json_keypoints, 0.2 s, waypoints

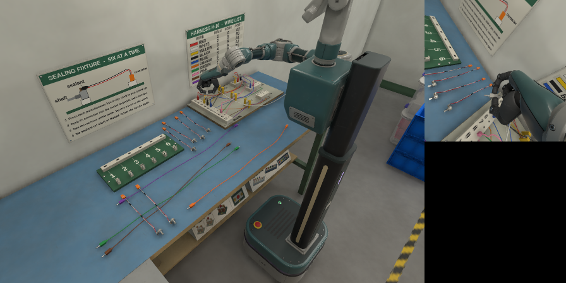R 504 139 971, 8 6 -99, 86 50 10, 0, tips 17 36 106, 24 55 108, 6 45 62, -10 43 55, -22 42 51. Base. Camera -303 884 1608, 55 -53 -65, -70 -72 -1
{"arm": {"points": [494.3, 131.3, 1090.4, 495.8, 133.8, 970.0, 513.0, 143.8, 972.1], "thumb": [16.6, 36.1, 106.2], "index": [23.9, 55.0, 108.2], "middle": [6.3, 44.8, 62.2], "ring": [-9.9, 43.1, 55.4], "little": [-21.8, 42.2, 50.8]}, "base": [0.0, 0.0, 0.000]}

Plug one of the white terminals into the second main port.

{"arm": {"points": [525.0, 113.5, 1083.8, 538.1, 98.3, 965.0, 553.1, 111.4, 966.7], "thumb": [21.6, 53.1, 95.2], "index": [22.9, 39.0, 96.2], "middle": [6.3, 44.6, 62.9], "ring": [-10.0, 43.4, 55.2], "little": [-21.4, 42.2, 50.8]}, "base": [0.0, 0.1, 0.000]}
